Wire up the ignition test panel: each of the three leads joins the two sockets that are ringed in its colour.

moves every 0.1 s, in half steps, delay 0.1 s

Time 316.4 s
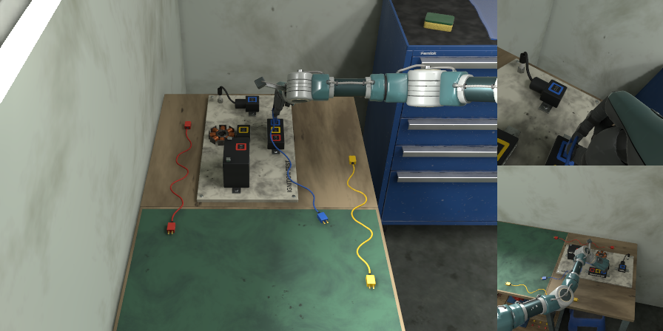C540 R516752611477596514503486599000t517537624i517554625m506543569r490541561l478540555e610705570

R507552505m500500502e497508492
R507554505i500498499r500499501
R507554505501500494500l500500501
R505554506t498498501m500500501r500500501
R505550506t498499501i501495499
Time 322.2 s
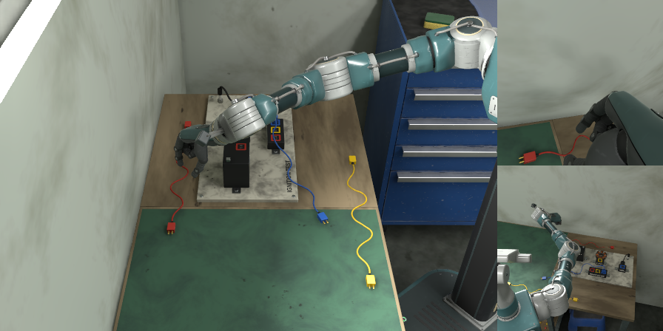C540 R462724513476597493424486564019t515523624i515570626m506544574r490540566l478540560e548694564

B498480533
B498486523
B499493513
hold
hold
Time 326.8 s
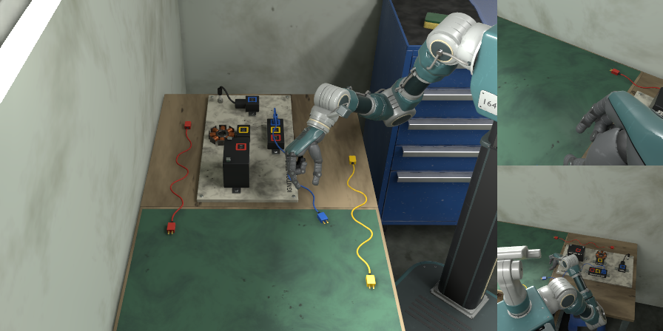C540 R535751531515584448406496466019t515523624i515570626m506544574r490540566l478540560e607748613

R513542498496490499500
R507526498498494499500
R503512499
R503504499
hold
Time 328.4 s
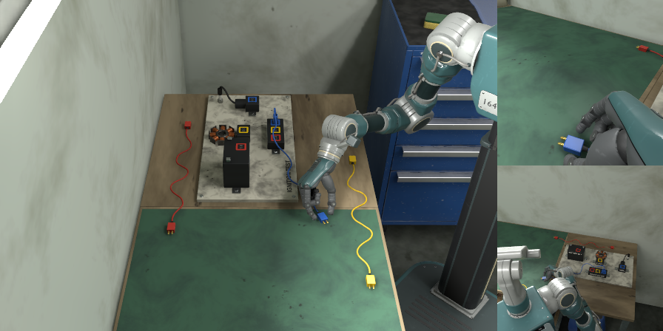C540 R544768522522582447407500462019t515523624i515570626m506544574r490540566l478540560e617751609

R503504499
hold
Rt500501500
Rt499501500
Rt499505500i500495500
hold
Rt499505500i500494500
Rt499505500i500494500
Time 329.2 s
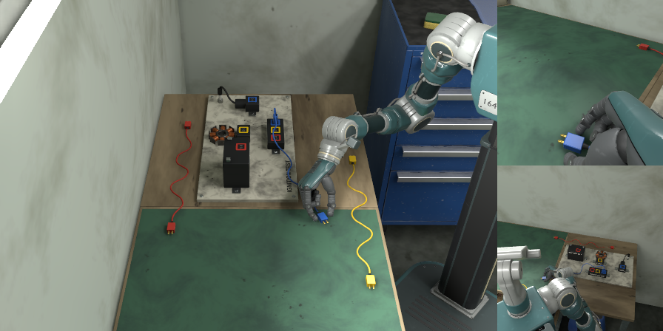C540 R544770522522582447407500462016t516525624i515568626m506544574r490540566l478540560e618751609

Ri500494500
Rt499505500i501494500
Rt499505500i501493500
Rt500506498i501493498
Rt500512496i502487495m500500497r500500497l501500498
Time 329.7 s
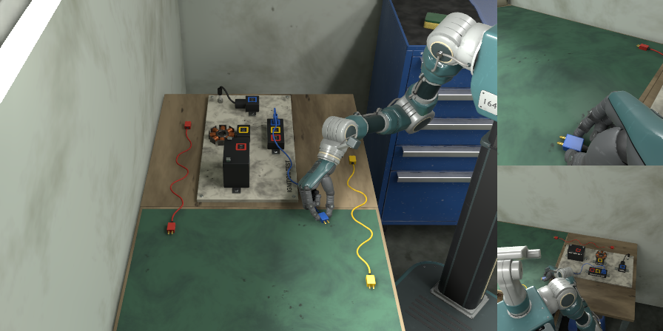C540 R544769522522582447407500462008t516530625i516561626m506544574r490540566l478540560e618751609

Rt501518493i503483492
Ri503484494m500500497r500500497l501500497
Rt501519494i503484494m500500497r500500497
Rt500513497i501488496m500500497r500500497l501500498
Rt499508499i500492498m500500497r500500497l500500498
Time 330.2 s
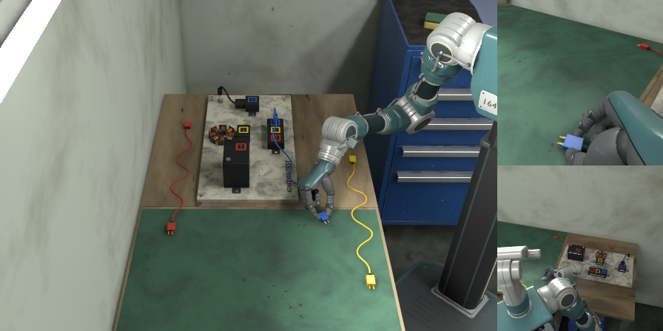C540 R544770522522582447407500462006t516531624i517559626m506544571r490540562l479540557e618751609

Rm500500497r500500497l500500498
Rt500510497i502490497m500500497l500500498
Rt500512497i502487496m500500497r500501498l500501498
R503498499t501516495i503483494m500500497l500501498
R502492501t501518494i503481493r500501499
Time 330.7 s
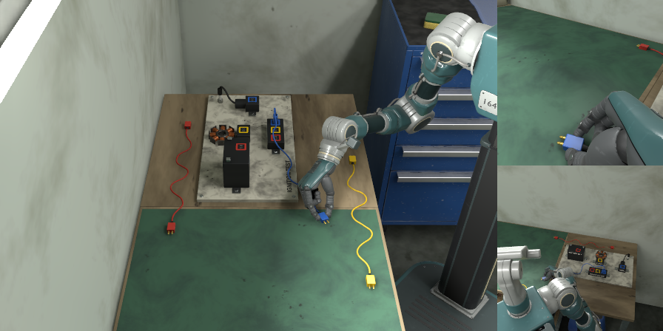C540 R544770522522582447407500462006t516531625i516560626m507544565r490540558l478540553e618751609

R502480501t501516495i503483494m500501498r500501499l500501498
R500456506501498503500t501512497i502488496m500501498
R498434512504496506500r499501499
R492424523510492514500r499501499
R491424533514488520500t501514496i502486495
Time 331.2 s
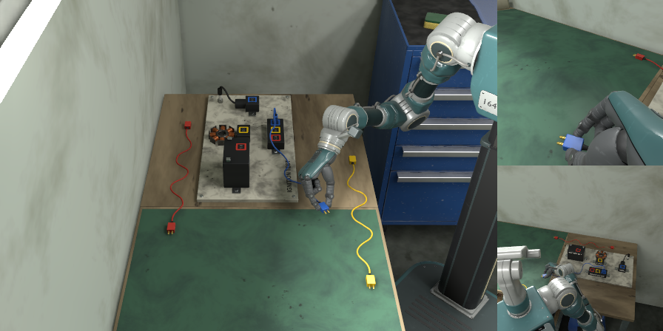C540 R544760524520583449408499461007t516531625i516560626m507545562r490541557l478541551e615750610

R487430544517484525500r500502499
R483440554517482525500t501512496i501488496
R480448563518480527500
R478452571518480527500
R474456580518482527500
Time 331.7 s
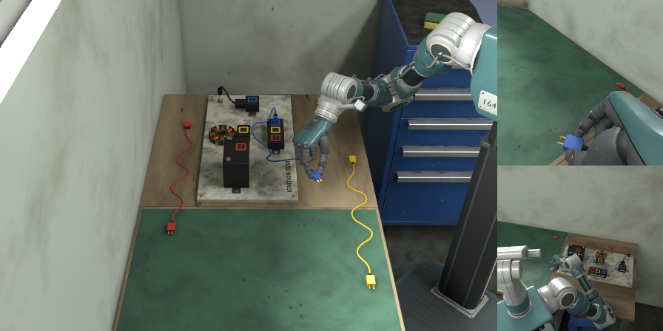C540 R538745538507593464417486447007t516531624i516560626m507545562r490543556l478542551e605742622

R470460587518482527500e508460551
R468466593520482528500
R466470596520482528500
R465474600518482527500
R464478602518482527500
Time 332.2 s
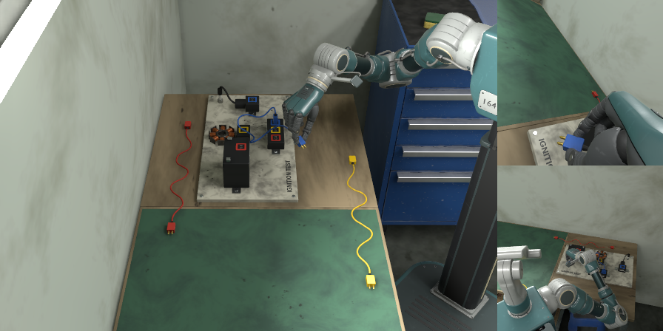C540 R530736562489597480431478431007t516531624i516560626m507545562r490543556l478542551e606731635

R464484602518484527500
R463488599519484526500
R463492599517484525500
R463494601519482526500
R464500602518482527500
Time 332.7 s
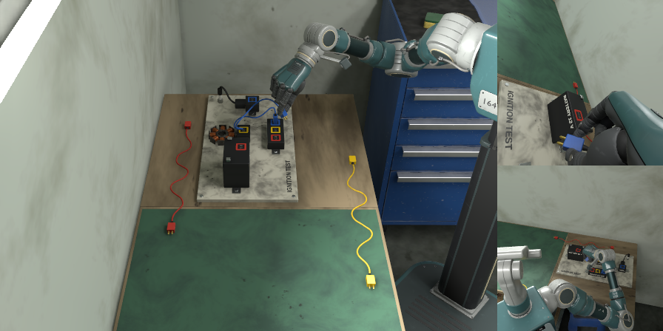C540 R520732589469595491447475419007t516531624i516560626m507545562r490543556l478542551e613726641

R464502602520482528500
R465506600520482528500
R466508598520482528500
R468512593520482528500
R470514587520482528500
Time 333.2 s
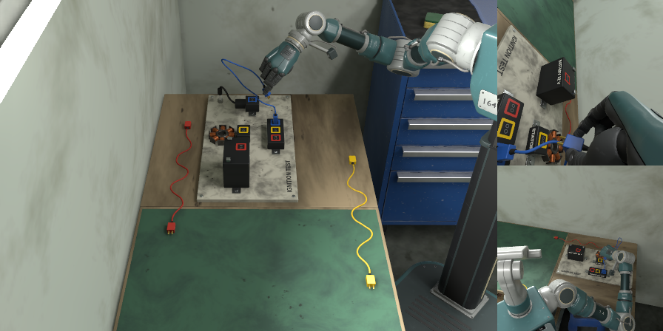C540 R511734616448585499467479408007t516531624i516560626m507545562r490543556l478542551e616725642

R471516579520482528500
R472520573520484528500
R478526564520482528500
R483528555520482528500
R487530544520482528500
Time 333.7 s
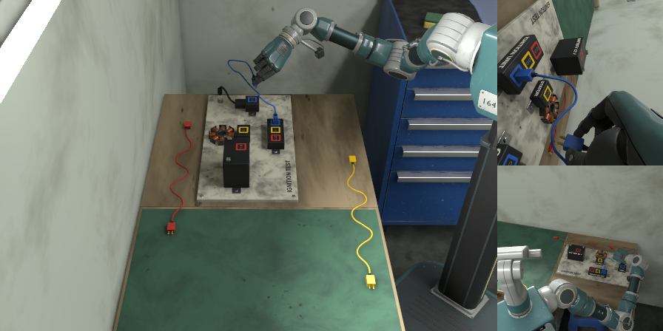C540 R504739635429570502486489402007t516531624i516560626m507545562r490543556l478542551e614727641

R491534533519484526500
R493530519514488520500
R497522509510492514500
R499510504
hold
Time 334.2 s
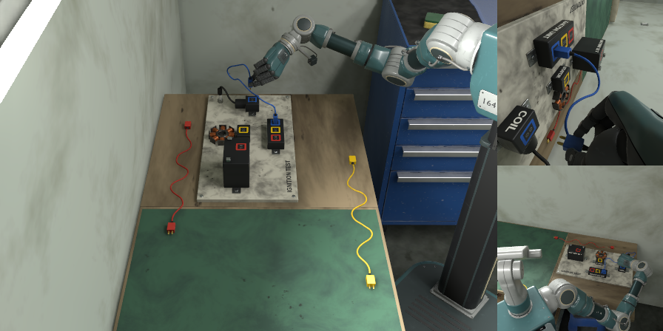C540 R501745642418557502497499400007t516531624i516560626m507545562r490543556l478542551e612730637

hold
hold
R501500498502500501500
hold
hold
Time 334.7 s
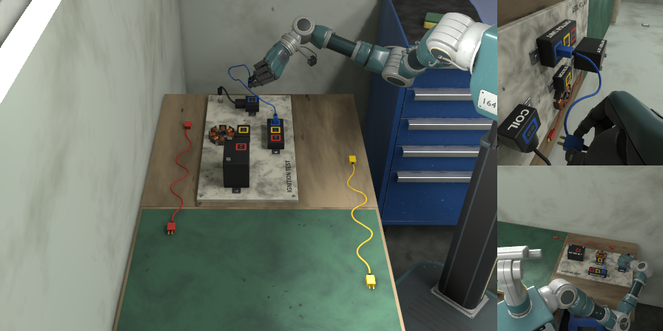C540 R501745642417556502498501400007t516531624i516560626m507545562r490543556l478542551e612730637

R501498496
R503500497t502514496i502487495
R504510499498498499500t502515496i502486495
R508524503497498501500
R507536505496496501500
R509540505
R506532502497498501500
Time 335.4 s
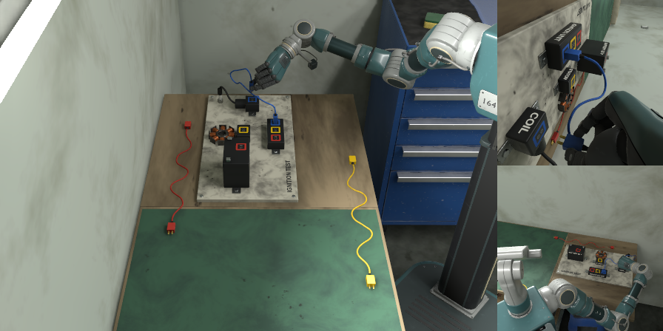C540 R502749642417556500499499400007t517531624i516559626m507545562r490543556l478542551e613732636

R504520499
R501508496
hold
R501500498t500515496i503485495
hold
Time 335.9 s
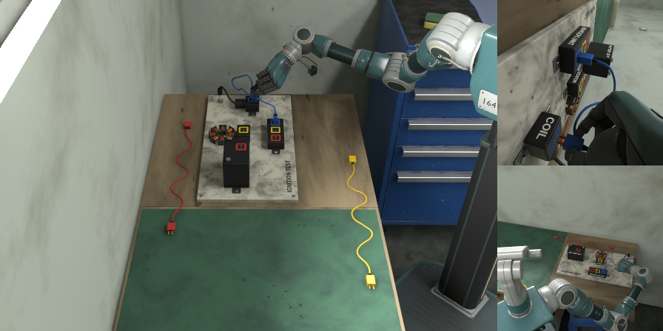C540 R503755643417555498500498400007t517531624i516559626m507545562r490543556l478542551e613733635

hold
hold
hold
hold
hold
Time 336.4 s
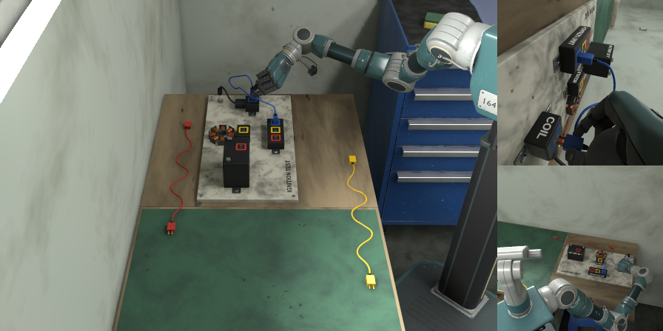C540 R503755643417555498500498400006t516531625i517560626m507545562r490543556l478542551e613733635

R501500496498502499500
R501504496496502501500
R501506498496502501500
R500508500496502501500
R500506500494502500500
R502510501494500500500
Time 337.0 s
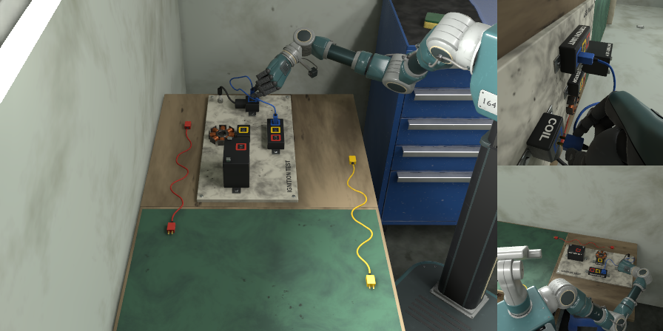C540 R503756643417555498499495400006t516531625i517560626m507545562r490543556l478542551e613734634

R501514503492500499500t501518494i502480493
R499516502490500499500t502521493i503477491
R499516502490500499500t503524491i504474489
R499516502494500498500t505527490i506471487
R499516502t506529488i506468485
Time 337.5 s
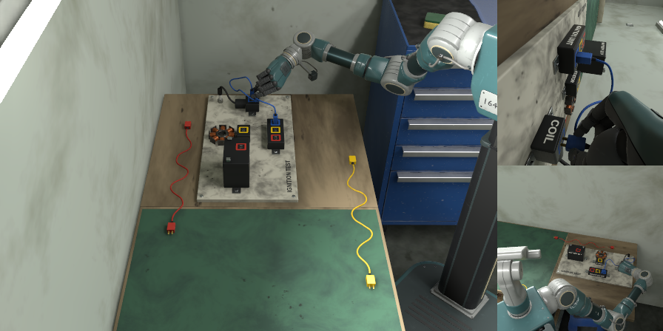C540 R503757643416554494499487401005t512533624i516561626m507545562r490543556l478542551e611735633

Rt507529487i506466483
hold
hold
hold
R499514502499500497500t507531486i507464482
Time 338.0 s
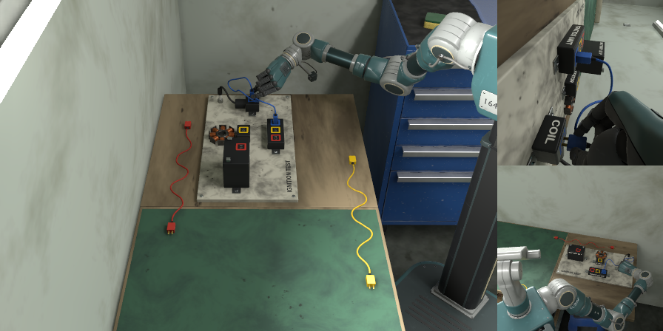C540 R503757643416554493499485401004t511534623i515561626m507545562r490543556l478542551e610735633

R499516502i507463481
R501518503497502497500t508532486
R501520503495502496500
R501520503
R501520503499502497500
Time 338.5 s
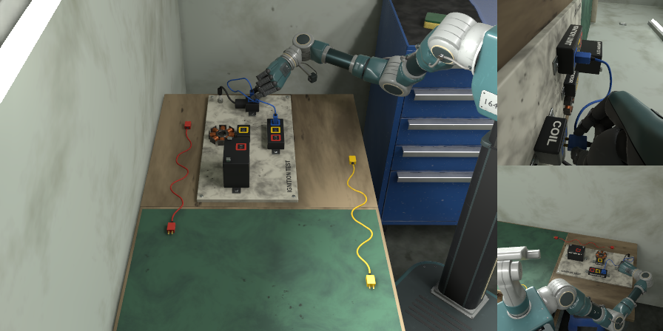C540 R503758643416554491499482402003t510536623i516562627m507545562r490543556l478542551e609735632

hold
hold
hold
hold
R500510500515500499500t509527488i506464483m500500501r500500501l500500501
R501502496527498501500t507514496i503479492m500499505r500499502l501499503
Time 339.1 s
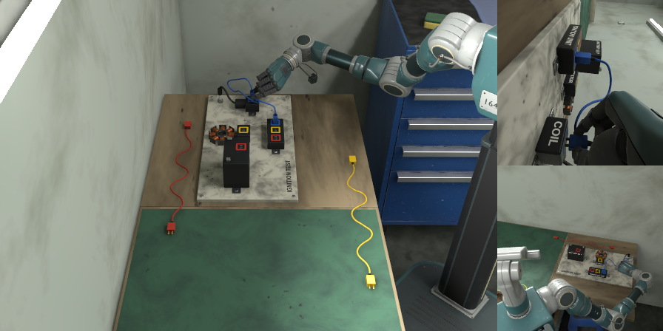C540 R503758643416554491499482402002t509536623i516562627m507545562r490543556l478542551e609735632

R501500496529498502500t506497501i500497498m500499509r500499505l501498507
R501498496523498500500t505492501i500504498m500499507r500498505l500498505
Rt504491501l500499503e507490511
R501496496t503492501i500503499m499500502r500500502l500500502
R499488497501500496500t501497500m499500502r500500502
